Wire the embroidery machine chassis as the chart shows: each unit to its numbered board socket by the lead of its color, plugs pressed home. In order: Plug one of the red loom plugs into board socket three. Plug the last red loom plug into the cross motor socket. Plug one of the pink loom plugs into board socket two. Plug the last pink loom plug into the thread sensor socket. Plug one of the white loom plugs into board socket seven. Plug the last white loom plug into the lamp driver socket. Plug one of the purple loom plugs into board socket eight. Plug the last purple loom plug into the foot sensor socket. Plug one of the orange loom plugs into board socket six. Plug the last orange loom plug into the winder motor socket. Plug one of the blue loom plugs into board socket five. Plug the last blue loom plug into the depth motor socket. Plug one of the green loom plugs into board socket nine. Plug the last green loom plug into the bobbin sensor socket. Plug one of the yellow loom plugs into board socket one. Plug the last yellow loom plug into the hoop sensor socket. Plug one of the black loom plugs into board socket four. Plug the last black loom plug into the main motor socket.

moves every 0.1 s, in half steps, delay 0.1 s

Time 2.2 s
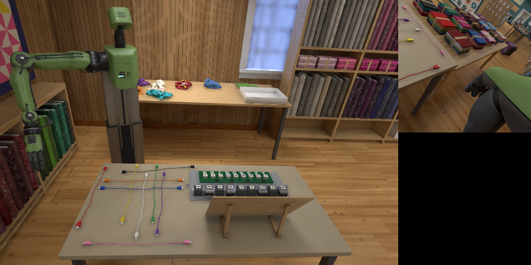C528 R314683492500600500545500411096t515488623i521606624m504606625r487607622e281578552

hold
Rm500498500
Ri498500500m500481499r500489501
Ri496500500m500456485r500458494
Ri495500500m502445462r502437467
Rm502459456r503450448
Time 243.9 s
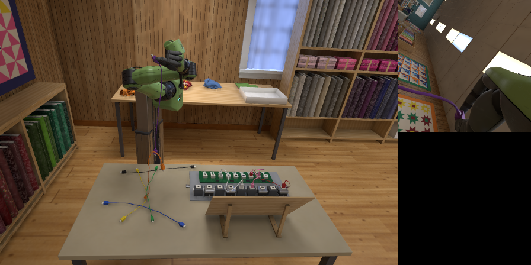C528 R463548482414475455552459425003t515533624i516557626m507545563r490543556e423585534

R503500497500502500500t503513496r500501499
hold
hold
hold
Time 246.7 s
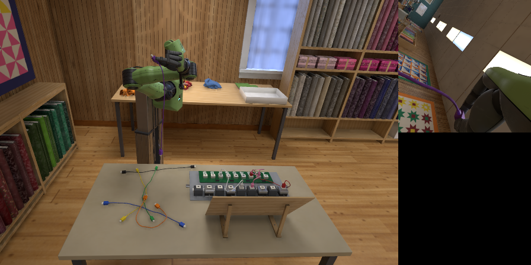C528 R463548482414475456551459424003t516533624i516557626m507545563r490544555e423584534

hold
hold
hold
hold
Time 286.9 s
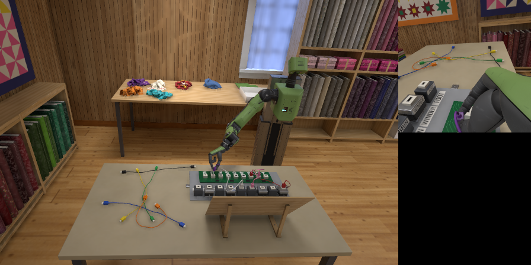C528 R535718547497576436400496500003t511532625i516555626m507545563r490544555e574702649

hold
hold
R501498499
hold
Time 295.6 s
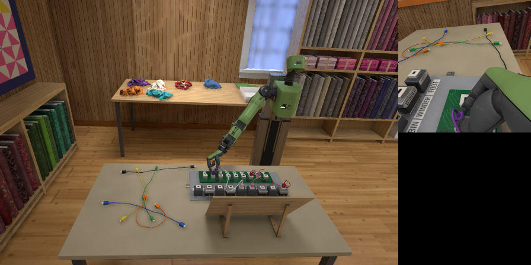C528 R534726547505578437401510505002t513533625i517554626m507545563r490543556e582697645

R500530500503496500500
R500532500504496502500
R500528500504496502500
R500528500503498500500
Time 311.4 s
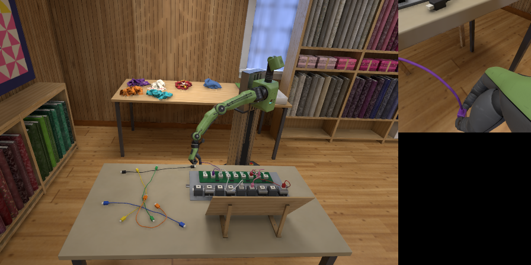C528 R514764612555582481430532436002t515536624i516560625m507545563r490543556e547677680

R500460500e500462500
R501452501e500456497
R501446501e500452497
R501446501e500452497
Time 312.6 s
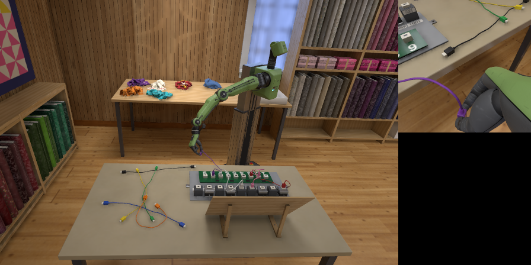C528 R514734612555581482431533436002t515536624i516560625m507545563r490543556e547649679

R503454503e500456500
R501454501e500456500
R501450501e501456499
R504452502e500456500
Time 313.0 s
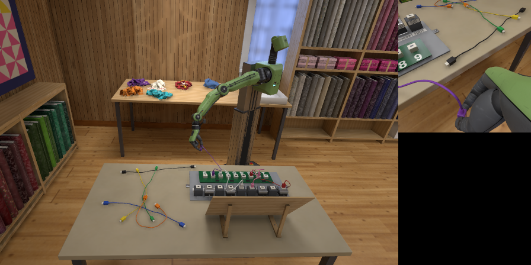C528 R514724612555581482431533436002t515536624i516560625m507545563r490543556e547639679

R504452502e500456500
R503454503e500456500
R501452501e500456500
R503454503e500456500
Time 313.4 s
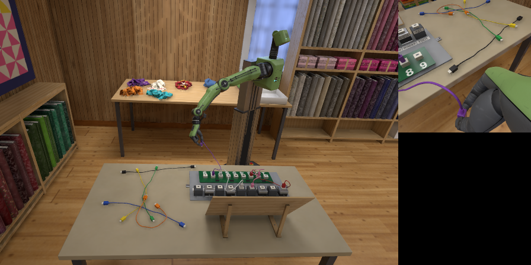C528 R514714612555581482431533436002t515536624i516560625m507545563r490543556e547629679

R503452503e500456500
R503454503e500456500
R501460501e500458503
R501470501e500466503
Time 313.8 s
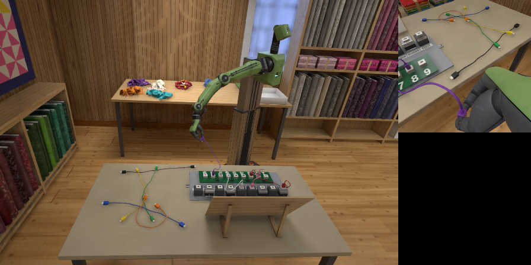C528 R514705612555581482431533436002t515536624i516560625m507545563r490543556e547619679

R501480501e500478503
R500490500
hold
hold
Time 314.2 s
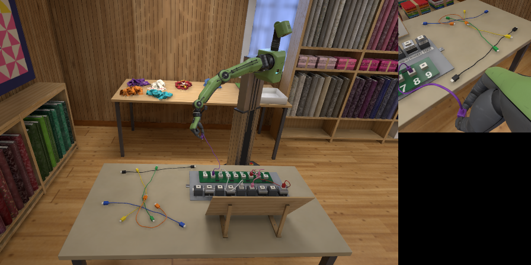C528 R514701612555582481430532436002t515536624i516560625m507545563r490543556e547614680

hold
hold
R501498501
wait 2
Rt503511497
hold
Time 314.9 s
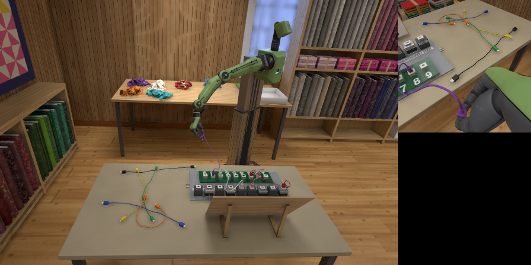C528 R514701612555582481430532436002t515536624i516560625m507545563r490543556e547614680

hold
hold
hold
hold
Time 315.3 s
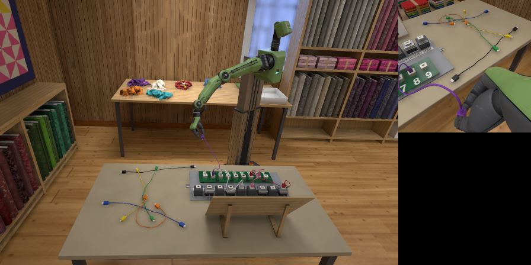C528 R514701612555582481430532436002t517536624i516560625m507545563r490543556e547614680

B502500500
Rt500511496 B509500501
B520500502
B531500503
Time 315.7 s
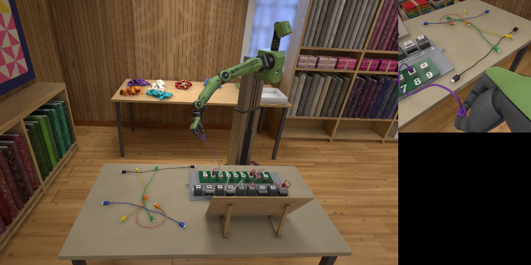C528 R515701611555581481431532436002t517536624i516560625m507545563r490543556e548614678

B540500504
B548500506
B555500507
B560500508
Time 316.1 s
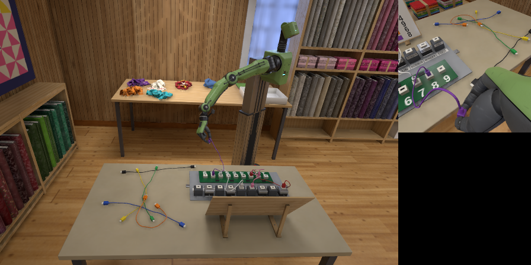C528 R529701596555581482432532435001t516536624i516560625m507545563r490543556e561614664

B565500510
B567501511
B567501511
B566501509
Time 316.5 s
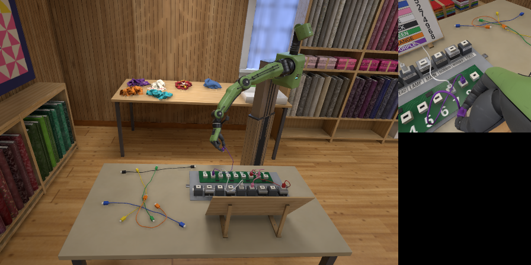C528 R551701572556582484433532433001t516536624i516560625m507545563r490543556e581614641

B563500508
B559500508
B552500508
B545500507
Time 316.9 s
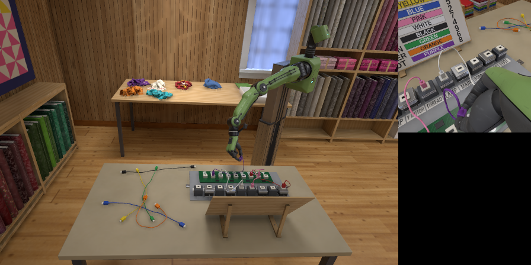C528 R578701546556582486435532431001t516536624i516560625m507545563r490543556e607614614

B536500506
B526500505
B516500503
hold
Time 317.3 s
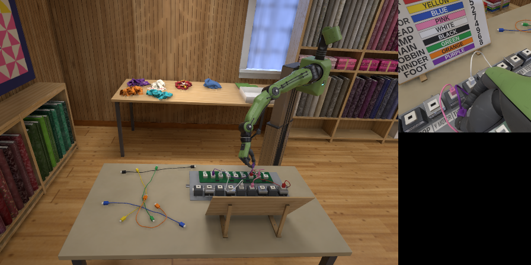C528 R590701534556582487436532430001t516536624i516560625m507545563r490543556e616614606

B498500502
B492500505
B488500509
B485500512
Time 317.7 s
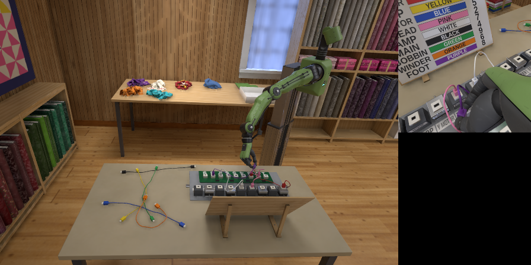C528 R590701534556582487437532429001t516536624i516560625m507545563r490543556e617614605

B481500516
B476500519
B472499522
R499498501 B468499525
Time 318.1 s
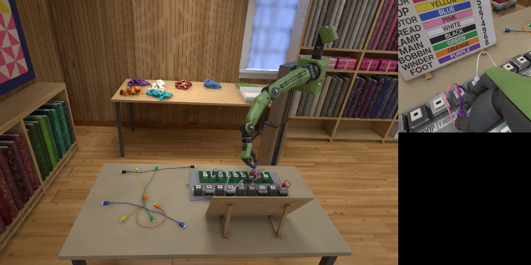C528 R592701535557582489440532427001t516536624i516560625m507545563r490543556e614614607

B464499527
R501500501 B460499529
R501500501 B456499533
B453499535
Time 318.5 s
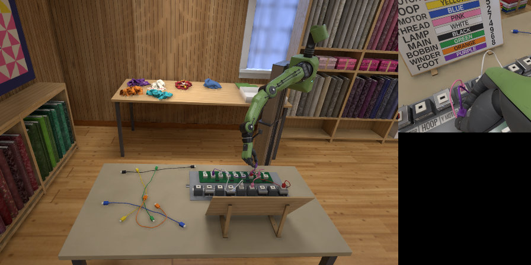C528 R594701536557582494446532422001t516536624i516560625m507545563r490543556e610614610

B450498538
B446498541
B444498541
R500500500 B441498543
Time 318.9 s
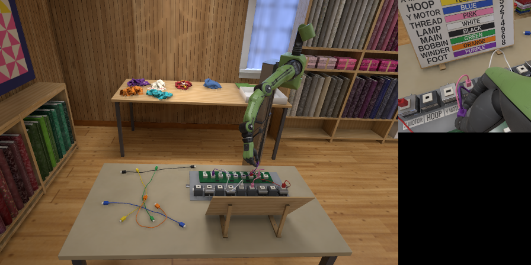C528 R596701539558582501456532416001t516536624i516560625m507545563r490543556e604614614

B438497547
B436497549
B434497549
B432497550
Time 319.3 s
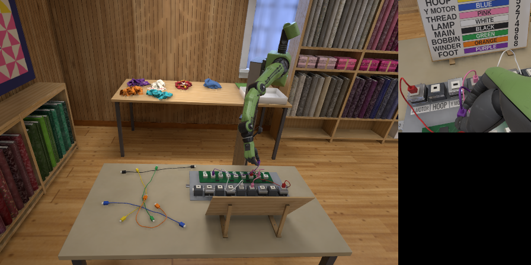C528 R598701543557582509468532411001t516536624i516560625m507545563r490543556e595614618

B430496552
Rt500510497i502488496 B428496553
B427496553
B426496554
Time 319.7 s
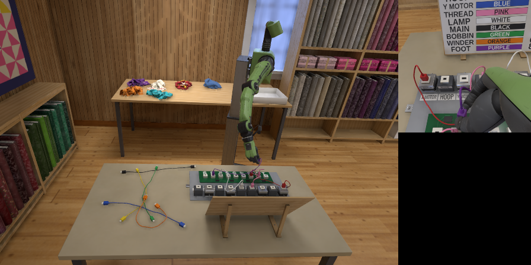C528 R599701547555582518483532407001t516536624i516560625m507545563r490543556e585614621

B426496555
B426496554
B425496555
B425496555
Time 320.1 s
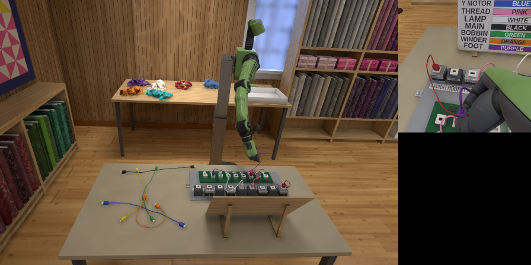C528 R600701552551582527499532405002t516536624i516560625m507545563r490543556e573614623

B426496555
B427496554
B427496554
B428496553
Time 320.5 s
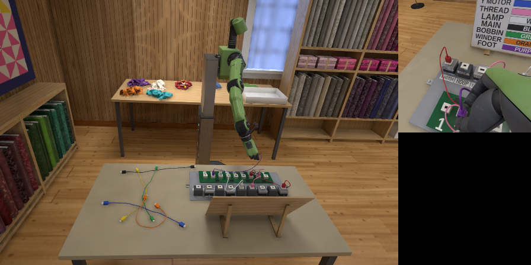C528 R600701557546582535515532406002t516536624i516560625m507545563r490543556e561614622

B430496551
B432496550
B433496549
B435497547
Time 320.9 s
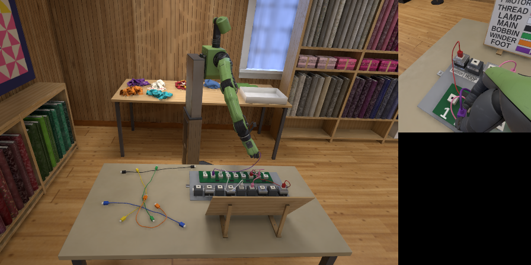C528 R599701562539582542530532410002t516536624i516560625m507545563r490543556e550614620

B438497544
B440497544
B443497542
B445497540
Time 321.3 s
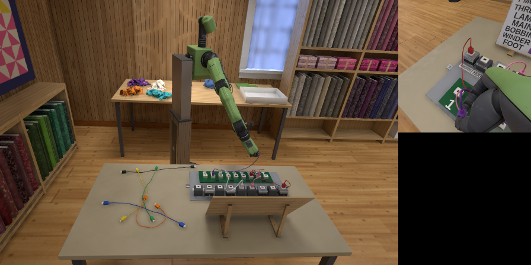C528 R597701566533582548543532415002t516536624i516560625m507545563r490543556e541614616

B449498537
B452498534
B455498531
B459498528
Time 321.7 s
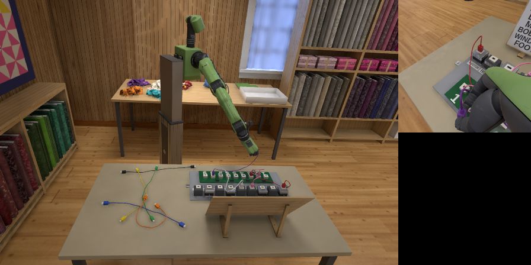C528 R596701569527582551553532421002t516536624i516560625m507545563r490543556e534614612

R500498500 B463499525
B467499522
B471499519
B475499516
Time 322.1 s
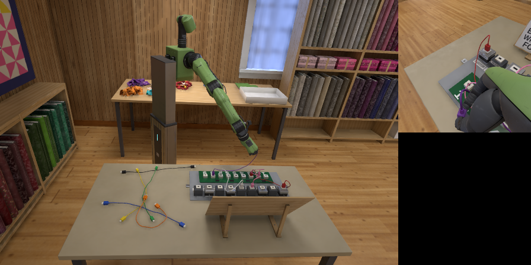C528 R595701571522582553559532426002t516536624i516560625m507545563r490543556e529614608

R499500501 B479499512
B483500509
B487500507
B492500506
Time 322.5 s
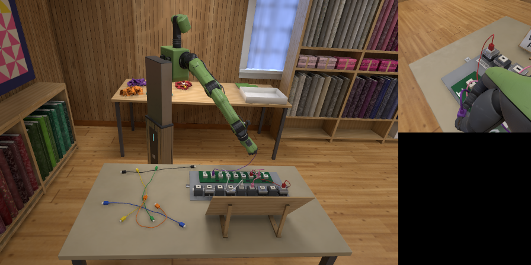C528 R593701571520582554563532429002t516536624i516560625m507545563r490543556e526614606

B496500504
B497500497
B492500486
B484500470
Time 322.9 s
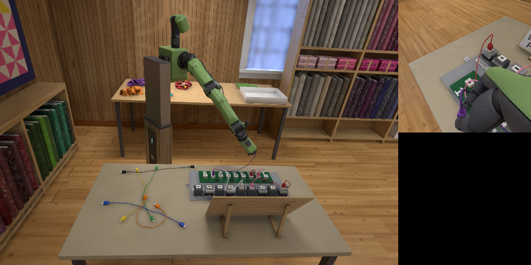C528 R592701571519582555563532429002t516536624i516560625m507545563r490543556e524614604

R492498494 B476501454
R489498491 B469501440
B465502431
R496498498 B462503424
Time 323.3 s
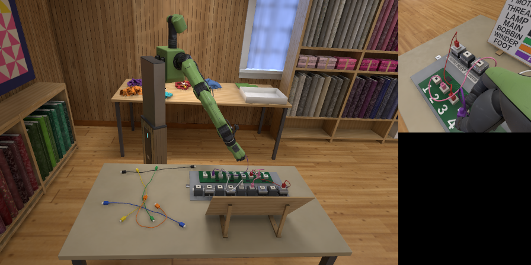C528 R568701549525582552554532423002t515536624i516560625m507545563r490543556e505614591

B461503422
B461503424
B464503429
B468503437
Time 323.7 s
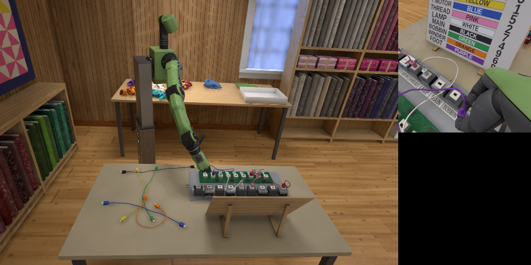C528 R518701517536582545536532413002t515536624i516560625m507545563r490543556e466614571

B474502449
R507498504 B481502463
Rt502511497 B488501478
R508500503
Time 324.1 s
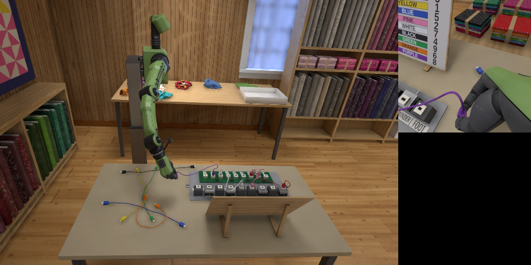C528 R478701501543581539522532408002t515536624i516560625m507545563r490543556e435614563

R508500503
hold
hold
hold
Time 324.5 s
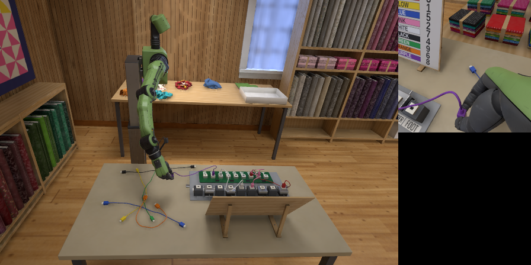C528 R476701500543582538521532408002t516536624i516560625m507545563r490543556e433614563

hold
hold
hold
R535494505499498496500 B500500500
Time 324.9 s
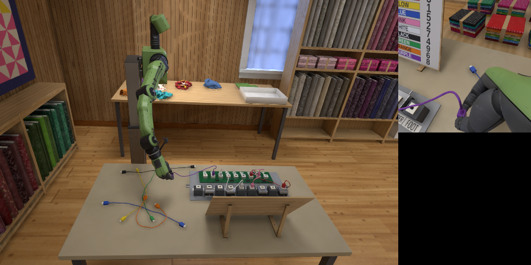C528 R475701500544582538521532408002t516536624i516560625m507545563r490543556e433614563

R569488509498496489500
R600478513498496483500
R614470516496496481500
R621462518495494480500
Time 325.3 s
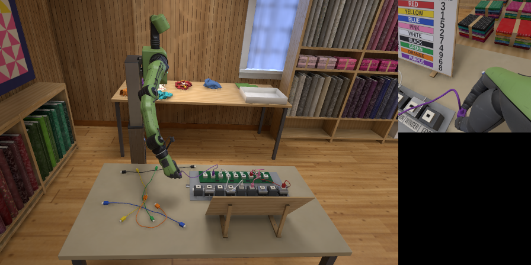C528 R489698502549578538525529408002t516536624i516560625m507545563r490543556e437614563

R621454521494494479500
R608456522492494483500
R580470518492496491500
R508516506489504505500
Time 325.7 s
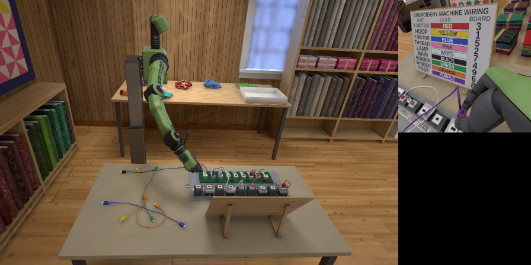C528 R515689506557573537533521408002t516536624i516560625m507545563r490543556e445611562

R445560494485512517500
R439574494481522515500
R467564500477530508500
R488548508479528504500
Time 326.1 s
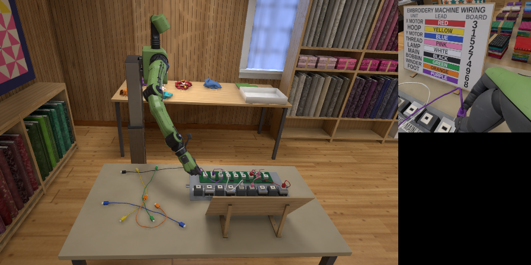C528 R510698506554580524524513404002t516536624i516560625m507545563r490543556e442613562

R495532513483522502500
R498516507490512501500
R497506503
hold
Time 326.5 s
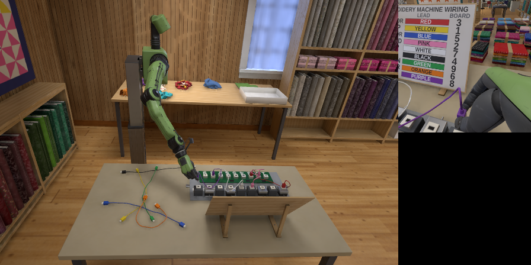C528 R509706506555583505508501400002t516536624i516560625m507545563r490543556e438618564

hold
hold
R511516506496502496500
R521536511496504493500
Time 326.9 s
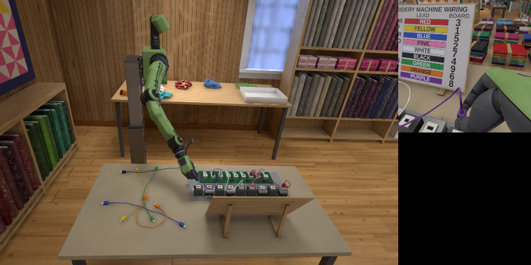C528 R509707506555583505508501400002t516536624i516560625m507545563r490543556e438618564

R517544509497502494500
R508540506497500497500
R503526503
hold
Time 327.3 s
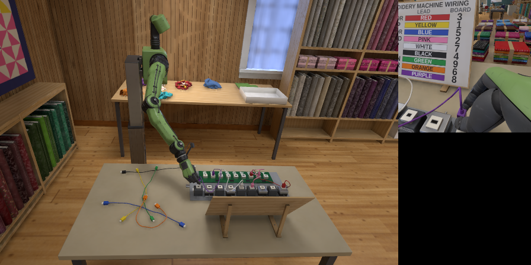C528 R512715508558581502506498400002t516536624i516560625m507545563r490543556e438632570

hold
hold
R500502500t502513495i502487495
R500506500t502516494i502484494
